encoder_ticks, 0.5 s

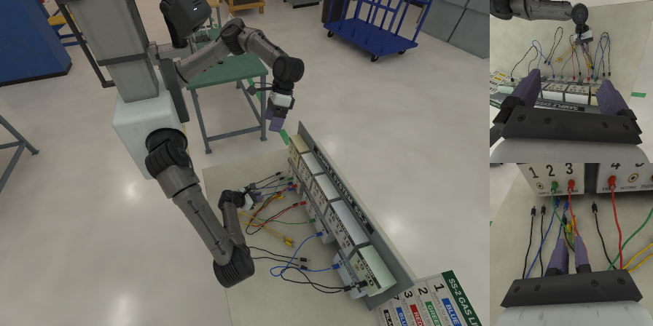R joints 29 52 -95 128 -39 -70 -84, 341 -175 102, 86 18 -47, 21 -98 1, 14. L joints 117 -3 -97 79 140 -79 64, 401 -165 524, -34 -21 -92, 17 94 -28, 94. Torso joints 510. Base. Camera 175 -768 1033, 13 66 -74, 96 -26 -6
2378,2645,962,3499,1599,1256,1095,14,3378,2019,942,2952,3645,1148,2778,94,510,0,0,2048

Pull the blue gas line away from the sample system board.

2323,2447,932,3396,1555,1178,1053,13,3377,2019,942,2953,3644,1150,2778,94,511,0,0,2048
